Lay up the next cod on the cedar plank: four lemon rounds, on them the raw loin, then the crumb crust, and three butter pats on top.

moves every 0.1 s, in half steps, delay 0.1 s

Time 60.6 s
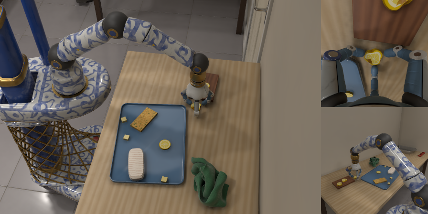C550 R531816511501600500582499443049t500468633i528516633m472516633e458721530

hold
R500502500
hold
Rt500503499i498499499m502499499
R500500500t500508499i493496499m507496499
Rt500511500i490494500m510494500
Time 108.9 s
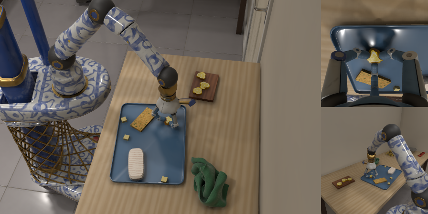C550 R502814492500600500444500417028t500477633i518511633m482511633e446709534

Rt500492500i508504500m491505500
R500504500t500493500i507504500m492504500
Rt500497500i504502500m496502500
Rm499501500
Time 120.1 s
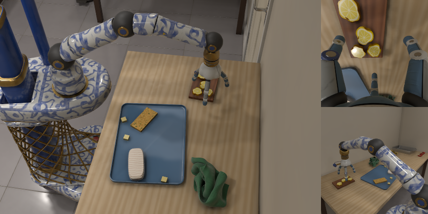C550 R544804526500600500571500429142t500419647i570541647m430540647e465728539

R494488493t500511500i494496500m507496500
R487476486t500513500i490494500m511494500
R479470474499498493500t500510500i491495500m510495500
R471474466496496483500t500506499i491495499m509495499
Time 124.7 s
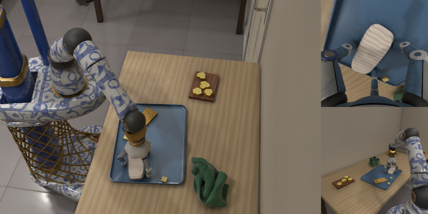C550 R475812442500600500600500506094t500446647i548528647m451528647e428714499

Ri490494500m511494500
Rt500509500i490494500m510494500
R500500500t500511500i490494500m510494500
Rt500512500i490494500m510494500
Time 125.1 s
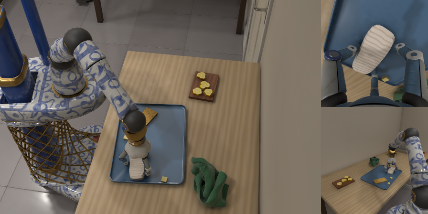C550 R475812442500600500600500506070t500457647i537522647m463522647e428714499

Rt500513499i489494500m511494500
Rt500500499i489493500m511493500
Rt500506498i495496498m504496498
Rt500508498i495496498m505496498
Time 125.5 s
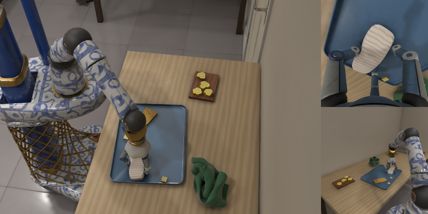C550 R475812442500600500600500506059t500459647i531519647m470519647e428714499

hold
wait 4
R500496500
R500490500
R501482503
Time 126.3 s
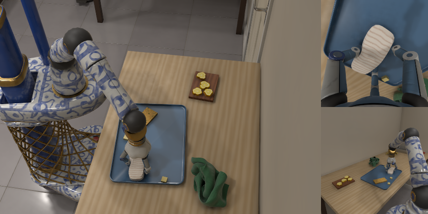C550 R475812442500600500600500506057t500463647i531519647m470519647e428714500

R506472507
R514464519497500497500
R522460531492500492500
R532462548484502487500
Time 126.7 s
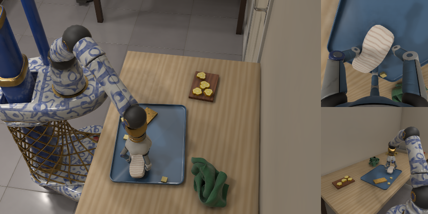C550 R476806445501600498600499505057t500463647i530520647m470519647e427709504

R541466561478504480500
R550470576477504473500
R554476582479504472500
R559480586484504471500
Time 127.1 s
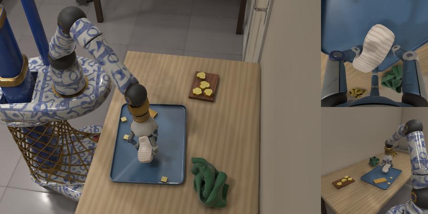C550 R486799458517597483599484504056t500463647i530519647m470519647e422699519

R562484589490506472500
R562488589498506475500
R562490589502504479500
R565494588508504486500
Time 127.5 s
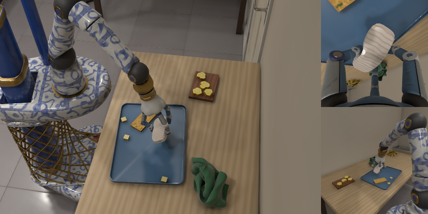C550 R499796476534591476594466502056t500463647i530519647m470519647e420696529

R566494589510504491500
R566496589512504492500
R565498588514504493500
R565502588516504498500
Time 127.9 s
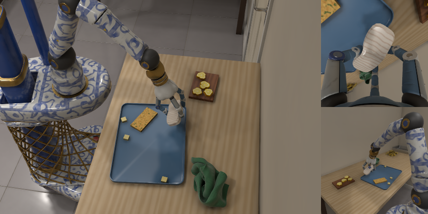C550 R513796495540590482591459496056t500463647i530519647m470519647e425697533

R566504589516504504500
R566506589517504512500
R567508587516504518500
R566510585515504526500
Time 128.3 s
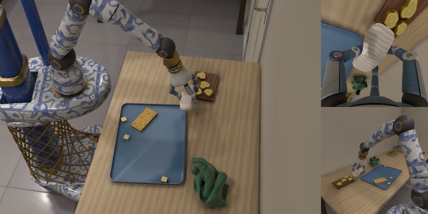C550 R527797514534594491593465488056t500463647i530519647m471519647e437702536

R564514584515504532500
R557518574512504533500
R550520562509504530500
R538522549504502526500
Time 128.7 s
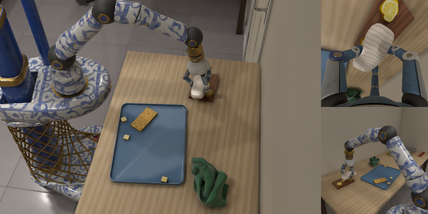C550 R539801531511599498598488483056t500463647i530519647m471519647e456717539

R528522536503500519500
R517522520502500512500
R507518509
R501510503
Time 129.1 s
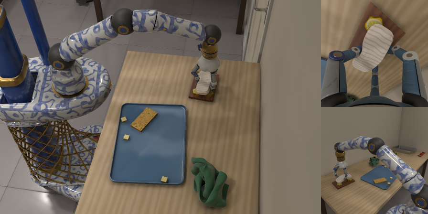C550 R544806537499600500598501482056t500463647i530519647m471519647e465728541

R500502500
hold
hold
R500500500t500504500i499498500m500498500
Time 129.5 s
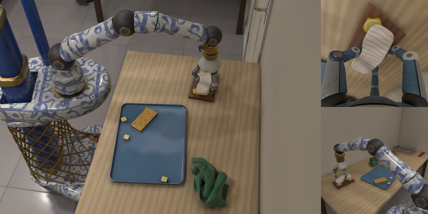C550 R544807537499600500598501482056t500463647i530519647m471519646e465728541

Rt500493503i510504503m490504503
Rt500473504i523511504m476512504
Rt500462500i535518500m465519500
Rt500469497
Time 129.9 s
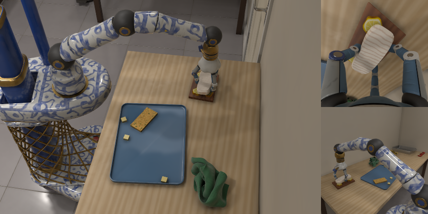C550 R544807538499600500598501482092t500445651i546527651m455527651e465728541

Rt500483496i519511496m481510496
Rt500492497m491505497
Rt500496499
Rt500497499
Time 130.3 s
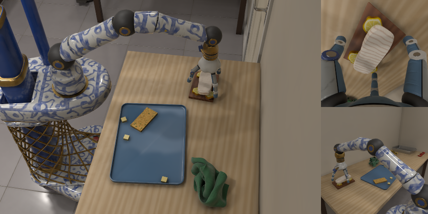C550 R544807537499600500598501482142t500419647i570541647m430540647e465728541

Rt500500499m500500499
R496490498t500511500i495497500m505497500
R492474494499500497500t500513500i490494500m510494500
R483464488499502491500t500511500i491495499m511494500
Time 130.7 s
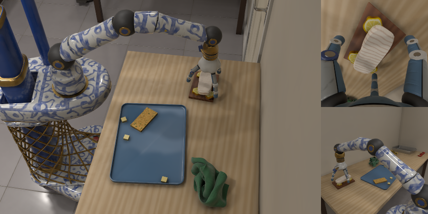C550 R544805537499600500598501482137t500425647i567539647m433539647e463726541

R477468484499502482500t500507500i492495499m510494500
R467474480497504472500t500505500i491495500m510494500
R458476476495506465500t500505500i490494500m510494500
R450478470496508464500t500505500i490494500m509494500
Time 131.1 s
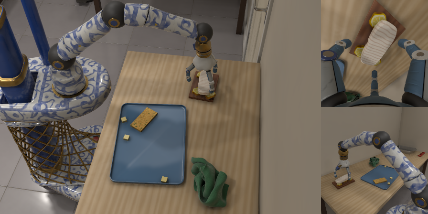C550 R539799534515599498597485480111t500435647i555532647m447531647e449710540

R443482465496508464500t500507500i492495500m504498500
R437486460495512465500t500508500i496498500m503498500
R424488453494514467500t500505500i499500500m501500500
R416490447495516476500i491495499m510494499
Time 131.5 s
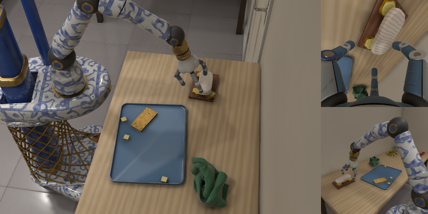C550 R527795526540591493588460474093t500444647i547527647m453527647e429697540

R409494442497520488500t500499500i499499500m501499500
R408498439500522496500i499500500m501500500
R408502439501522503500t500503500i503502500m497502500
R411506438504520510500m498501500
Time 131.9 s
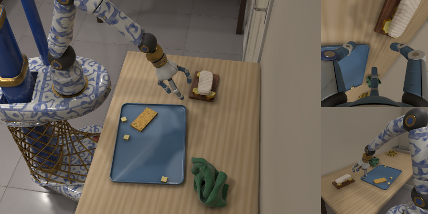C550 R508794513547587486579451463089t500444647i544525647m457525647e414692542

R415512440507520520500
R421516445510518528500
R433518452512514533500
R444520457514512534500
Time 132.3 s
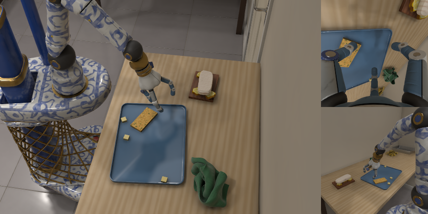C550 R491797502532593485579464451089t500447647i545526646m455526647e411691540

R453526463516510535500
R461528470516508533500
R471530477516506529500
R483532484513504521500
